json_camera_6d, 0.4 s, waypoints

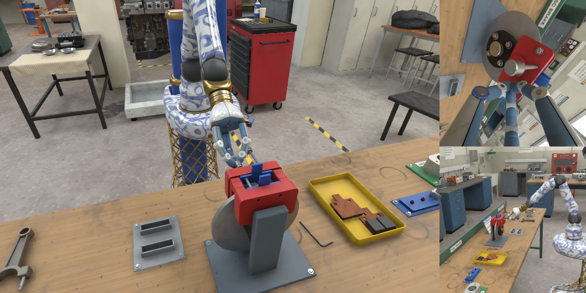R 37 34 606, 20 92 -33, 13 -36 -93, 0, tips 0 -11 148, 5 -1 144, -8 1 146. Base. Camera 608, -1 -83 -56
{"arm": {"position": [0.037, 0.034, 0.606], "rotation": [0.971, -0.145, 0.191, 0.129, -0.356, -0.925], "gripper": 0.000, "thumb": [0.000, -0.011, 0.148], "index": [0.005, -0.001, 0.144], "middle": [-0.008, 0.001, 0.146]}, "base": [0.000, 0.000, 0.000]}

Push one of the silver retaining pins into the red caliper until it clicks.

{"arm": {"position": [0.042, 0.044, 0.589], "rotation": [0.971, -0.145, 0.191, 0.127, -0.364, -0.923], "gripper": 0.000, "thumb": [0.000, -0.006, 0.145], "index": [0.003, 0.005, 0.144], "middle": [-0.002, 0.001, 0.144]}, "base": [0.000, 0.000, 0.000]}
